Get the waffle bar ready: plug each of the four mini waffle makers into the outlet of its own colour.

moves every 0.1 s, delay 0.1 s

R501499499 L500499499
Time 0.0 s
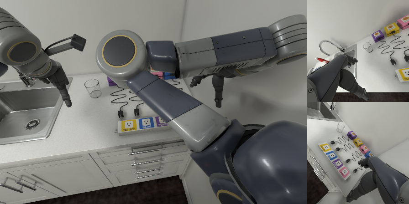C545 R544576336500600500451500587096t515488623i521606624m504606625r487607622l472604602e487534311 L431572333500600500549500413096t515512623i521394624m504394625r487393622l472396602e390545257 E470545

R501497499 L500497499
R500491498e499493499 L501491498e500492500
R500484498e499485499 L501484498e500484500
R501478498e499480499 L500477498e501480501
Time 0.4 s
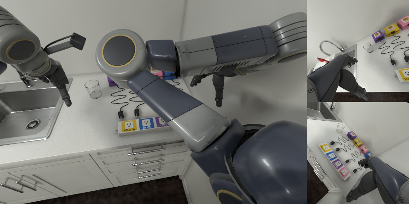C545 R544576336500600500451500587096t515488623i521606624m504606625r487607622l472604602e487535311 L431571333500600500549500413096t515512623i521394624m504394625r487393622l472396602e390546257 E470545

R501476499e499480499 L500476499e501480501
R500478499e499481499 L501478499e501481501
R500480499e499481499 L501480499e500481501
R500480499e499481500 L500480499e500481500
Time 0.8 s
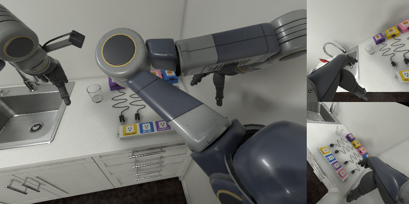C545 R544575336500600500451500587096t515488623i521606624m504606625r487607622l472604602e487534311 L431570333500600500549500413096t515512623i521394624m504394625r487393622l472396602e390546258 E470545

R500478499e499480500 L500479499e500480500
R501479499e499480500 L501479499e500479500
R501481498e499481500 L501481498e500481500
R501486498e499484500 L501486498e499484500
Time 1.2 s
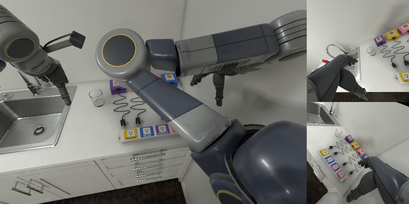C545 R544575336500600500451500587096t515488623i521606624m504606625r487607622l472604602e487535311 L431570333500600500549500413096t515512623i521394624m504394625r487393622l472396602e390546258 E470545

L500493499
hold
L500500499
hold
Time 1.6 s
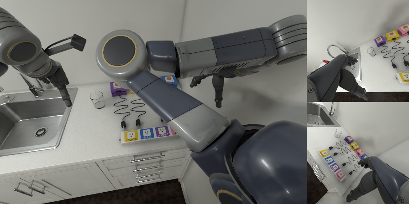C545 R544576336500600500451500587096t515488623i521606624m504606625r487607622l472604602e487534311 L431572333500600500549500413096t515512623i521394624m504394625r487393622l472396602e390545257 E470545

hold
hold
Li499500500m500507500r500502500
Li497500500m500533494r500520501l501508504
Li495500500m501556473r501552487l503537506
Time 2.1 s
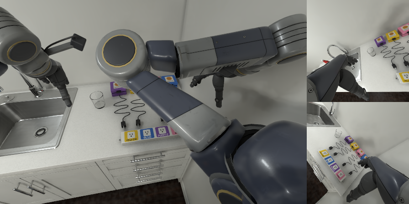C545 R544576336500600500451500587096t515488623i521606624m504606625r487607622l472604602e487534311 L431571333500600500549500413096t515512623i521394624m504395625r488394622l472396602e390545257 E470545

Li495500500m502552456r502563457l507561486
Lm502529460r502544447l506556457
Lm501509477r502516459l505528452
Lm501503491r501502486l501504471
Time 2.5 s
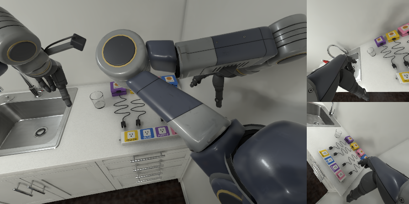C545 R544576336500600500451500587096t515488623i521606624m504606625r487607622l472604602e487534311 L431572333500600500549500413072t515512623i516395624m506455585r489459585l478457590e390545257 E470545

Lm500501494r500500498l500499493
Lm500500496r500500498l500500498
Lr500500498l500500498
Lr500500498l500500498
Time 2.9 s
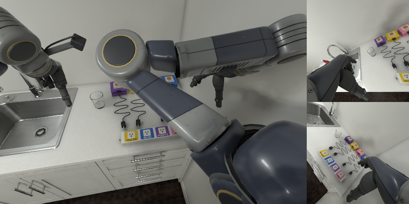C545 R544576336500600500451500587096t515488623i521606624m504606625r487607622l472604602e487534311 L431571333500600500549500413072t515512623i515395624m506457575r490460569l479461561e390545257 E470545

Lr500500498
R499503499499500499500e497500496 L501495493501501499500t500493502i500513502r500499498
R498509499497501498500e492499491 L503487481504502496500t500488502i500517502
R496517499494501496500e488505488 L505479466507503493500t500489501i500516501
R493526499492501494500 L506470450511504489500t500489500i500511500
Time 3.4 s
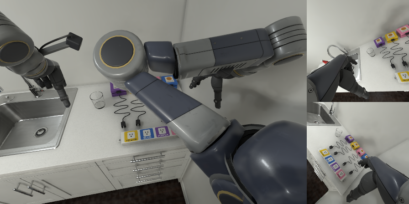C545 R544579336501600497451503587096t515488623i521606624m504606625r487607622l472604602e486534309 L431569329503600502548501412061t515507625i515405626m506457574r490460566l479461560e388545254 E470545

R492532499490502493500e483524489 L505465441513506486500t500491500i500511500
R492534499489502493500e484515485 L504464439514506485500t500490500i500511500
R493534499489502493500e487516486 L503466440515506485500t500489500i500504500
R495535499489502493500 L502468441515507484500t500491500i500503500
